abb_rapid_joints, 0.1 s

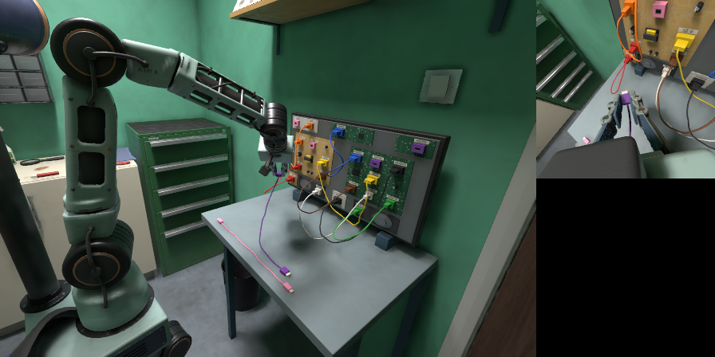R joints 21 4 6 112 52 46 -83, 563 23 203, 56 44 -70, 61 -79 -1, 17. Torso joints 147. Base. Camera -14 -516 488, 65 67 -37, 72 -69 2
MoveAbsJ [20.7,3.8,5.8,111.9,52.0,46.2,-83.4], vmax, fine, tool0;
g_MoveTo 16.9;
Set_torso [147.3];
Set_base [0.0,0.0,0.0];

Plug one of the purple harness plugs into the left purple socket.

MoveAbsJ [21.6,3.6,4.0,110.4,49.8,42.8,-76.5], vmax, fine, tool0;
g_MoveTo 0.0;
